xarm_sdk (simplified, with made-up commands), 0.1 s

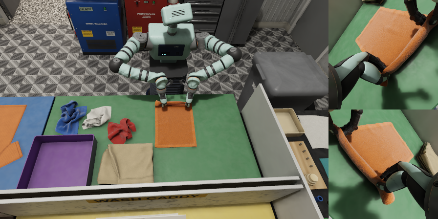R 487 -68 851, -31 0 -95, 94 13 -31, 4, tips 14 33 103, 18 49 104, 3 50 104. L 486 96 850, -31 0 -95, -94 12 31, 6, tips 14 -33 102, 18 -50 103, 4 -53 104. Base. Camera 1321 -165 1953, -58 7 -81, 6 100 5
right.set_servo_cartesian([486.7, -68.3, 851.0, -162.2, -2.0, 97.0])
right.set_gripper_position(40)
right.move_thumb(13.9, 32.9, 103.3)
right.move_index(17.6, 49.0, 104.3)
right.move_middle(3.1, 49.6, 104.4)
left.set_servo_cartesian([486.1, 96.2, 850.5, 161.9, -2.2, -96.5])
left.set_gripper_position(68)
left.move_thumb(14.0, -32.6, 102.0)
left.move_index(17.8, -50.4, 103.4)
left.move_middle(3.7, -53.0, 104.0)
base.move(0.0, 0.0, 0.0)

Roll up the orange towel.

right.set_servo_cartesian([491.9, -68.0, 850.8, -154.9, -3.0, 96.7])
right.set_gripper_position(0)
right.move_thumb(14.0, 39.6, 101.2)
right.move_index(17.3, 44.2, 102.7)
right.move_middle(3.2, 49.2, 103.7)
left.set_servo_cartesian([491.6, 96.3, 850.3, 154.7, -3.1, -96.1])
left.set_gripper_position(0)
left.move_thumb(13.8, -35.3, 101.0)
left.move_index(17.6, -49.3, 103.2)
left.move_middle(3.7, -53.1, 104.2)
base.move(-0.2, -0.2, 0.0)
